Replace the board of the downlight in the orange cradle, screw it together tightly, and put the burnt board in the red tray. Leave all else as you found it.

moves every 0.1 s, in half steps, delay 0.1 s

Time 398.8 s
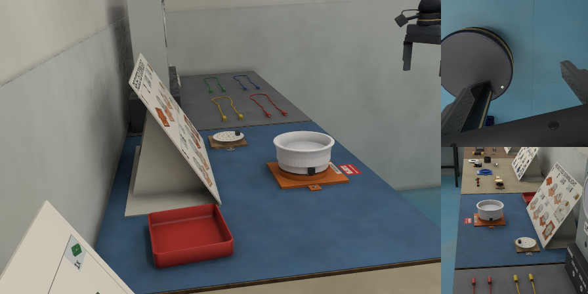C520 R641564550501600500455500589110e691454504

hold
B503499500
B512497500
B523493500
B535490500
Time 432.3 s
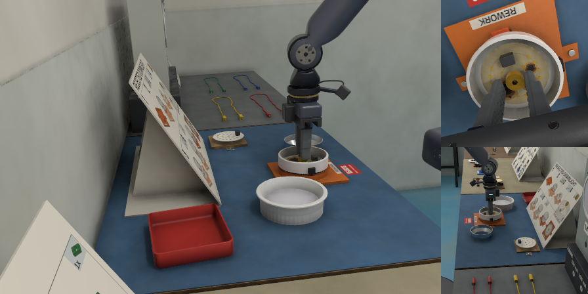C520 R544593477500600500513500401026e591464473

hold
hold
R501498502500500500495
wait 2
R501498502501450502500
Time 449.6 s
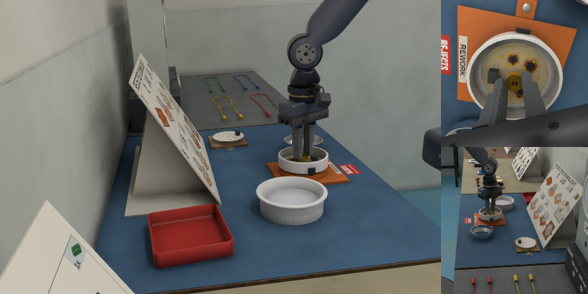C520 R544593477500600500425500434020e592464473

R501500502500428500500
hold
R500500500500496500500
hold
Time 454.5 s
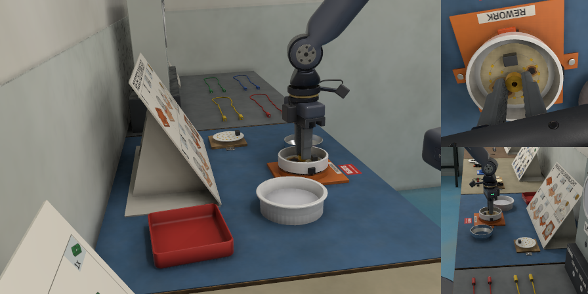C520 R544593477500600500538500408020e591464473

R501498502500380500500
R501498502500378500500
R501498502501382502500
R501498502501380502500
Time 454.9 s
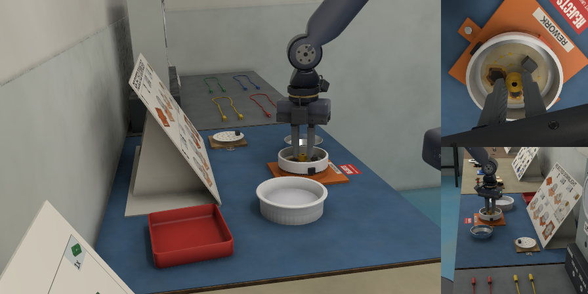C520 R544593477501600500596499472020e591464473

R500498500500380500500
R500498500500382500500
R501498502500380500500
R501498502500380500500
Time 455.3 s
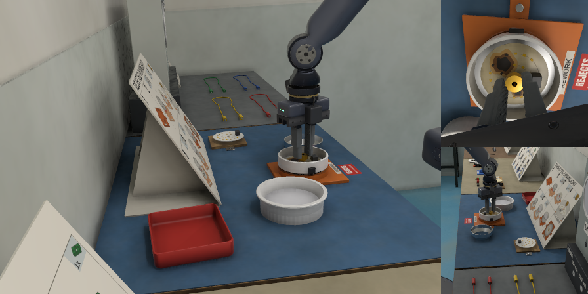C520 R544593477500600500582500558020e591464473

R501498502500382500500
R501500502501378502500
R501500502501380502500
R501498502502380499500
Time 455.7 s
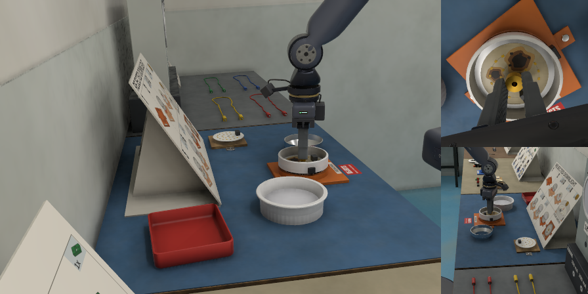C520 R544593477500600500506500600020e592464473

R501498502502380499500
R500498500500378500500
R500498500501378502500
R501498502501380502500
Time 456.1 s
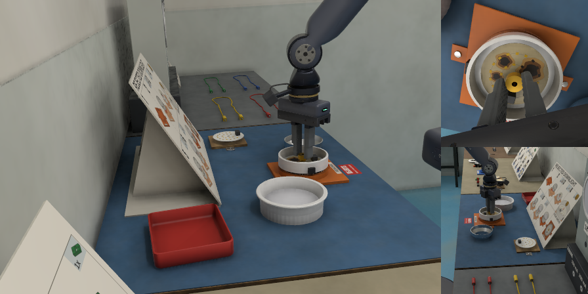C520 R544593477501600500426501567020e591464473

R501498502500382500500
R501498502500380500500
R500498500501380502500
R500498500501380502500
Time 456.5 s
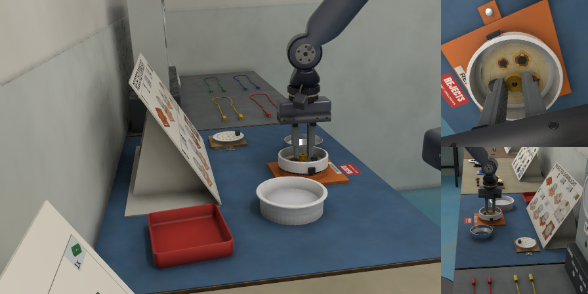C520 R544593477501600500401501484020e591464473

R500498500500378500500
R501500502500380500500
R501500502498388501500
R501500502498430501500
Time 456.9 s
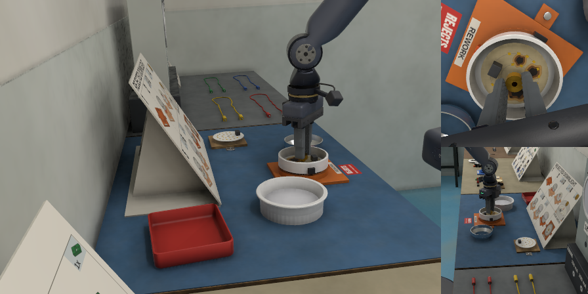C520 R544593477501600500451500413020e592464473

hold
hold
hold
R500488500
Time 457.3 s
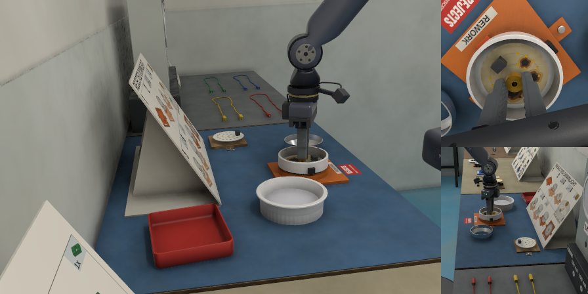C520 R544593477500600499470500405020e592464473

R500476500
R501466502
R503464500
R502478499
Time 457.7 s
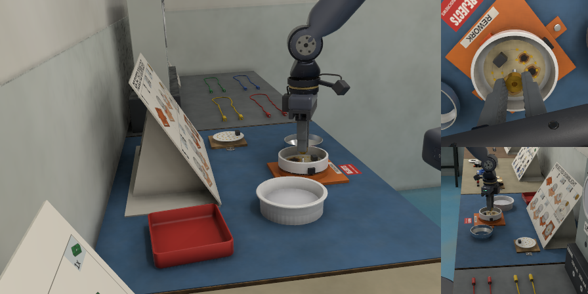C520 R544588477500600500469500405020e595462473

R502492499
hold
hold
R514500479500536500500
R528500452500572500500
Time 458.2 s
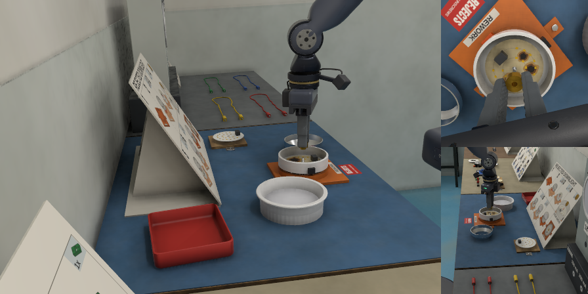C520 R544586477500600500469500405020e597461472

R541498429500588500500
R546500417500588500500
R550506412500588500500
R546514420499588498500
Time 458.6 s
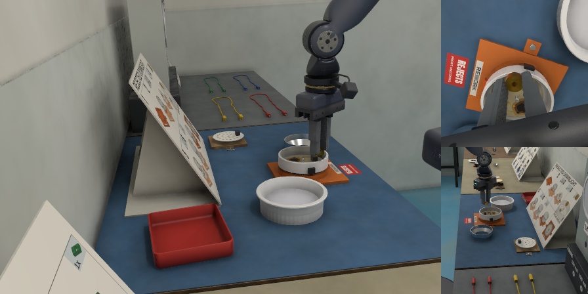C520 R552586463500600500421500438020e601458466

R535534441499588498500
R520552464497582500500
R510556484497554500500
R505548496500522500500
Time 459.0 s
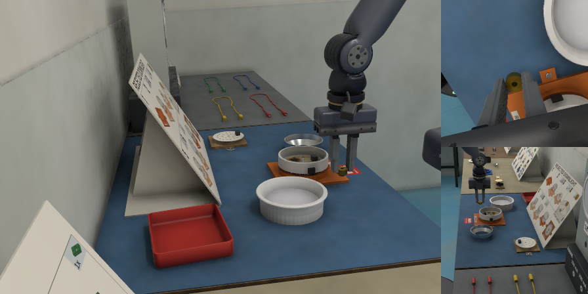C520 R559593450500600500400500497020e599460458

R500536500500506500500
R500522500
R501510502
hold
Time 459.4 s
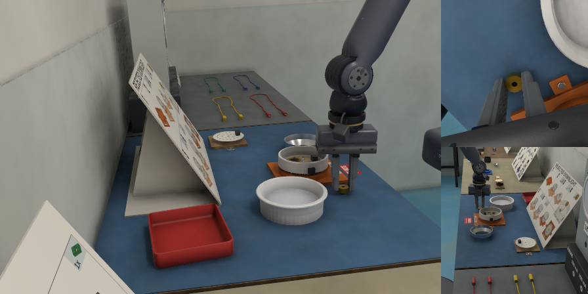C520 R560601449500600500400500508020e592464456

R501502502
hold
R501502502500500500510
hold
R501502502
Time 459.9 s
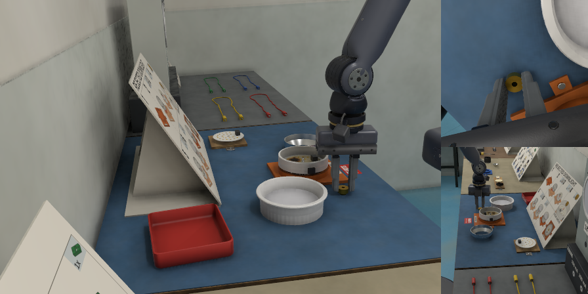C520 R560602449500600500400500508023e592464456

hold
R501496502
R500478500
R500458503500504500500
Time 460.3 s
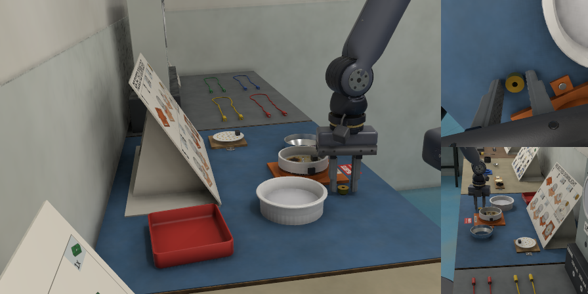C520 R560602449500600500400500508030e592465456

R497442515500530500500
R492438532500560500500
R483454562500578500500
R473476588500590500500
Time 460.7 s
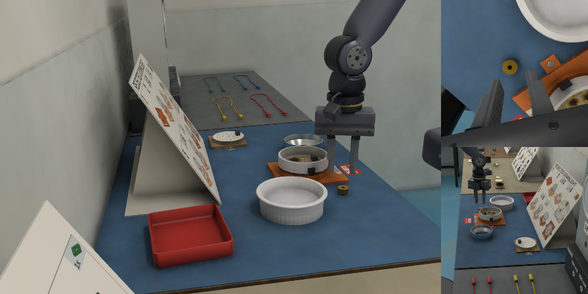C520 R559591452500600500404500530030e601458460

R471494595499594498500
R474500587499592498500
R479506570502592499500
R484510551502586499500
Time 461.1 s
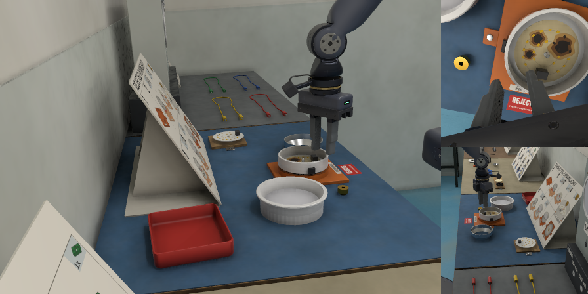C520 R553588471500600499445501584030e600458470

R492508529503556500500
hold
R502498499500502500500
hold
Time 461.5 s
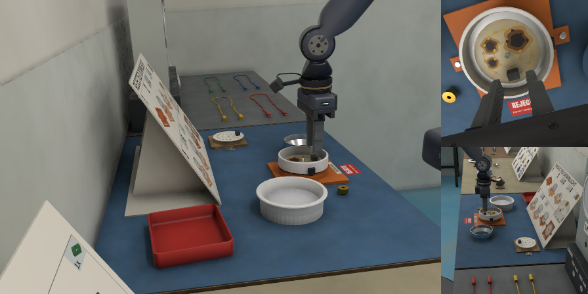C520 R551589478500600500484500599030e598460473

hold
R500516500
R500532500500498500500
R500532500
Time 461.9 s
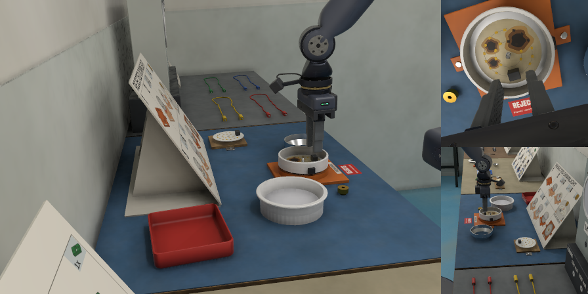C520 R551590478500600500484500599030e597461473

R500524500501498502500
R500514500
hold
hold
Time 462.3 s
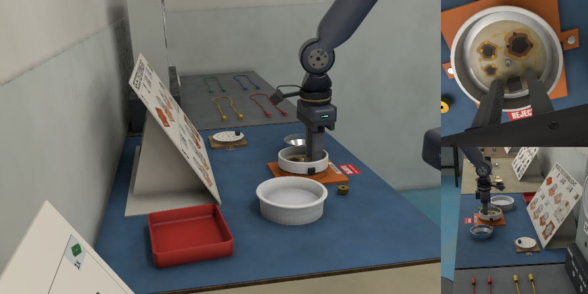C520 R550596478500600500483500598030e592463473

hold
R503498500500500500470
hold
hold
hold
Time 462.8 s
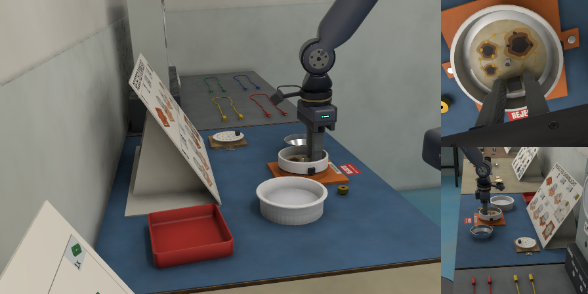C520 R551596478500600500483500598020e593463473

hold
hold
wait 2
R500482500
R498464497
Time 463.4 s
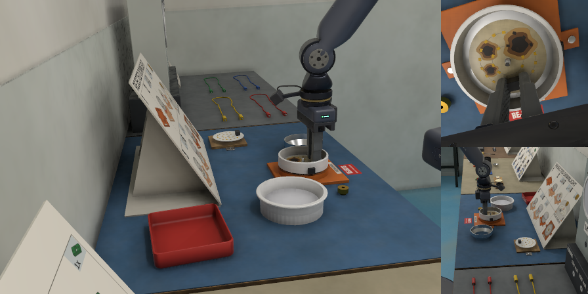C520 R551596478500600500483500598015e593463473

R485454481500498500500
R469454461500496500500
R448470434499494498500
R434488414497494500500
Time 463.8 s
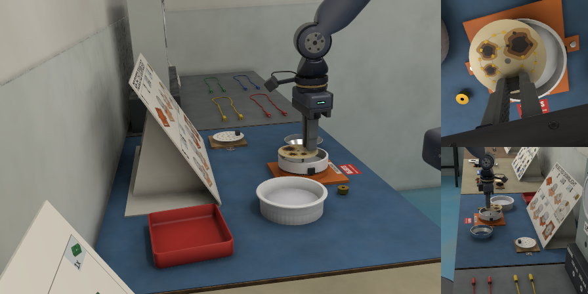C520 R546586472500600501481499598015e597460471

R425498406498494501500
R424498407498494501500
R422500409500494500500
R421500410500494500500
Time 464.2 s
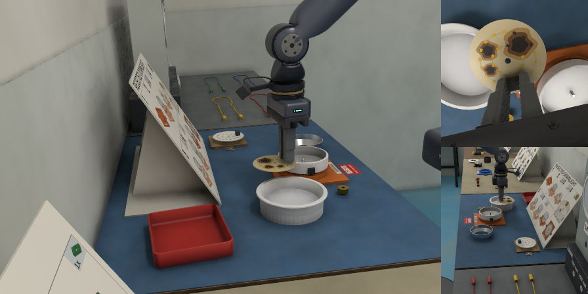C520 R529586452501600500476500597015e590466461

R417498412498494501500
R416498416498494501500
R414498418498494501500
R415500419498494501500
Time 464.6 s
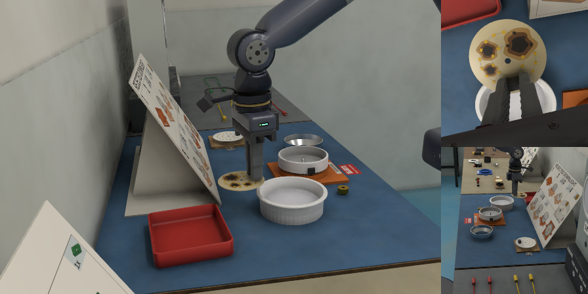C520 R511586433501600501472500596015e580476451

R418500422498494501500
R426504429498494501500
R443512448500494503500
R463520466500496503500
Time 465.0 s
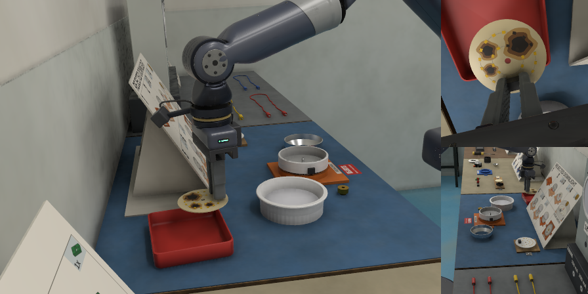C520 R494587416501600500468500595015e569494443

R482516484498498501500
R495504497
hold
R501498502
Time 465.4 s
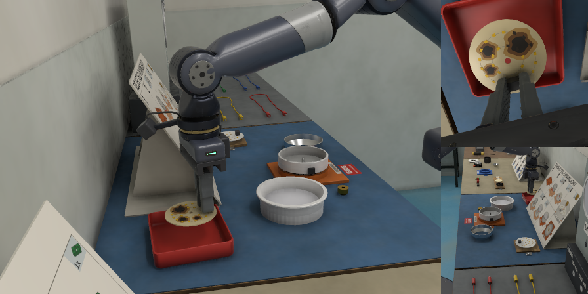C520 R491590413501600500466500594015e566502440

R501502502
R497520502
R491538502
R492544503
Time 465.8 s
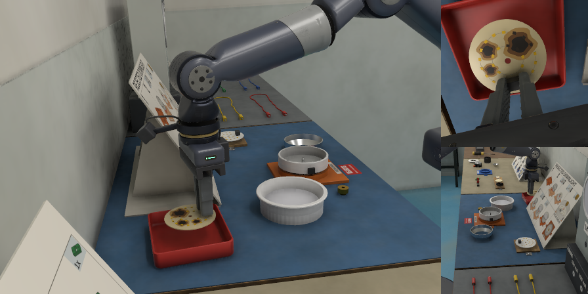C520 R490593413501600500466500594015e565503440

R497542502
R501532502
R503522500
R503510500
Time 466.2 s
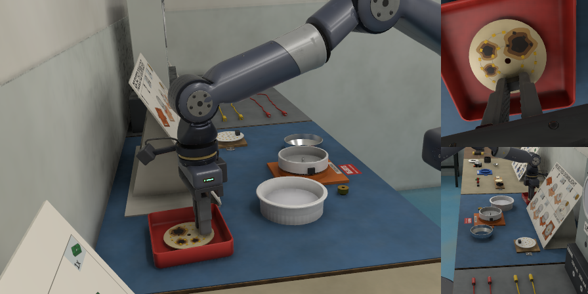C520 R489601413500600500466500594015e563509439

hold
hold
R501498502500500500517
hold
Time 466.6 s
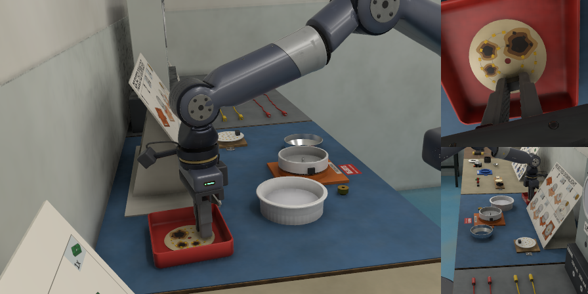C520 R489602413500600500466500594015e563510439

hold
hold
R501494502
R501474502
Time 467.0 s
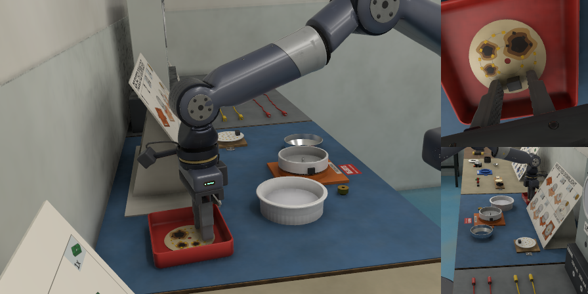C520 R489602413500600500466500594032e563510439

R504452505
R524442524
R546444548500502500500
R558464574500504500500
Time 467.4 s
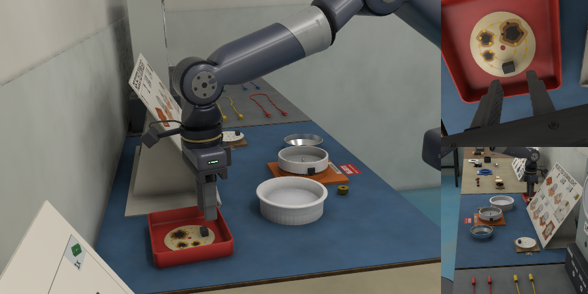C520 R493593417500600500467500594032e565502441

R563488593
R556498609500502500500
R541498616500504500500
R523498622
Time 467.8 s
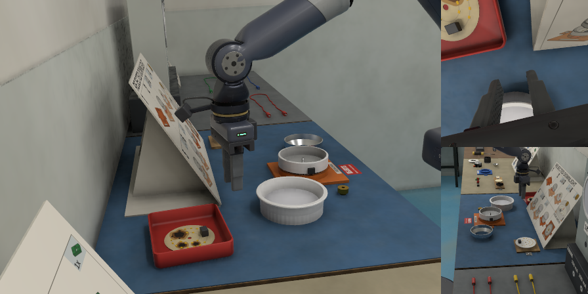C520 R504590437500600500469500595032e573485451

R510500622502504499500
R504500624
R503498623500504500500
R501498624
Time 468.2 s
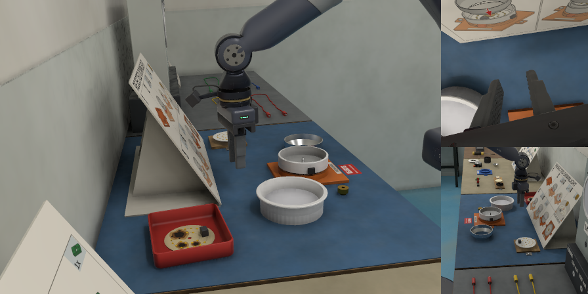C520 R506590464500600500471500596032e574480464

R500498622503502500500
R501498624503504500500
R503498623
R501498624500504500500
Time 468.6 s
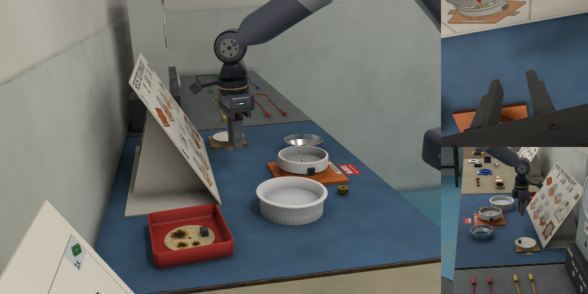C520 R506590491500600500474500596032e574481478

R502500621
R502500621500504500500
R502498621
R502498616503502500500
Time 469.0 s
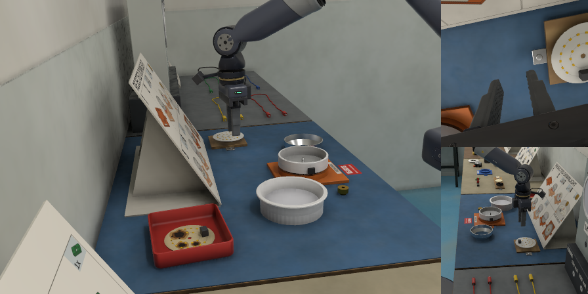C520 R506590518500600499476501597032e574485492

R502500606503504500500
R502504586
R501510563500502500500
R502506532
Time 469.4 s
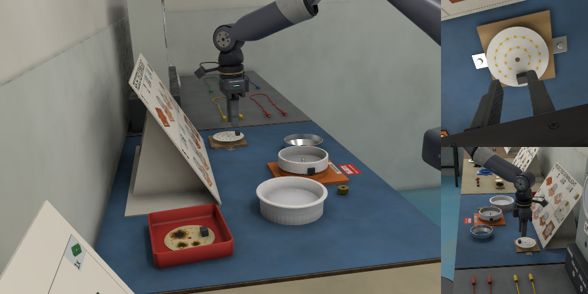C520 R506591539500600500478500598032e574493503

hold
hold
hold
hold
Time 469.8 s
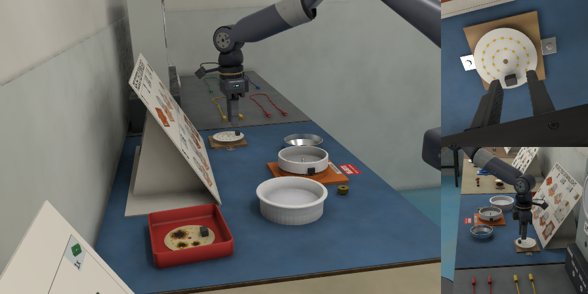C520 R506591541501600500478500598032e573495506

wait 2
R502498496
hold
R502498499
hold
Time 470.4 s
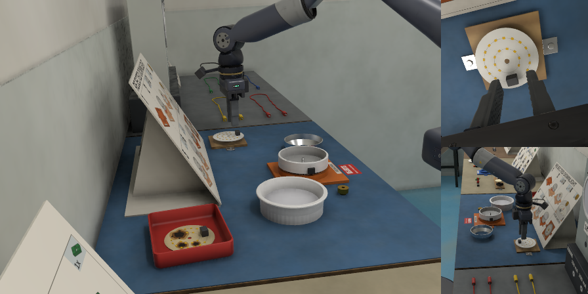C520 R506591541501600500478500598032e573495505

hold
R509510495
R517520492501502502500
R515524493
R510524497
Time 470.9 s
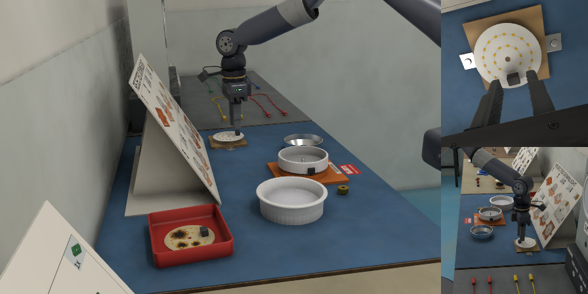C520 R508594540500600500479500598032e574494505

R504524499
R502516499
R502508499
hold
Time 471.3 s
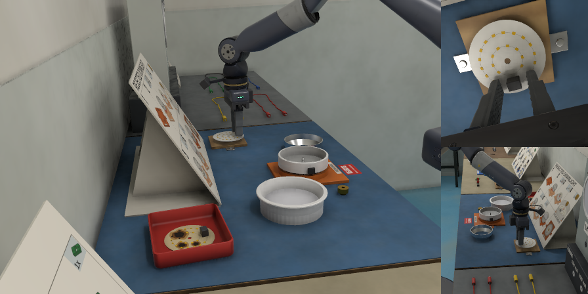C520 R508599540500600500479500598032e573496506

hold
hold
R502498499500500500468
hold
hold
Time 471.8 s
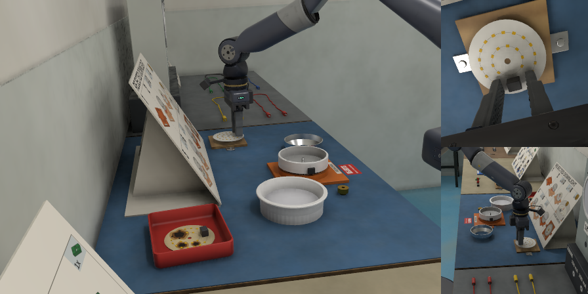C520 R509599540500600500479500598024e573496506

hold
hold
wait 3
R502478499
R505458493
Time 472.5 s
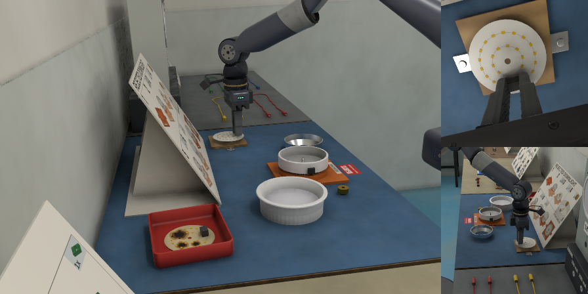C520 R509599540500600500479500598015e573496506

R519442475500502500500
R532440454
R550454427500502500500
R563482406499502498500
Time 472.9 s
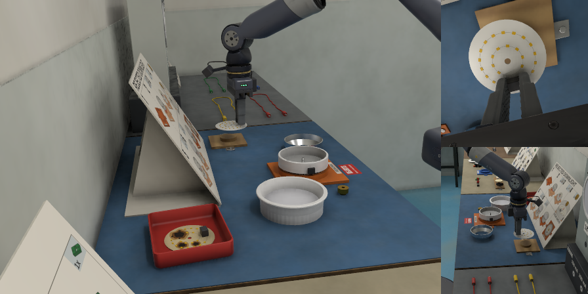C520 R512588535500600500480500598015e578486502

R569496397499502498500
R570498396499502498500
R572498397500502500500
R572498397500502500500
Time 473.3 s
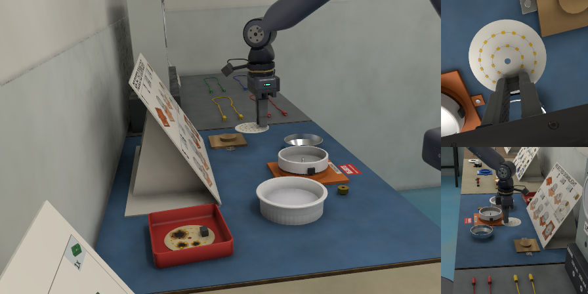C520 R526586514500600500481500598015e586472490

R570500398499502498500
R568500400499502498500
R563502406
R556504417497502500500
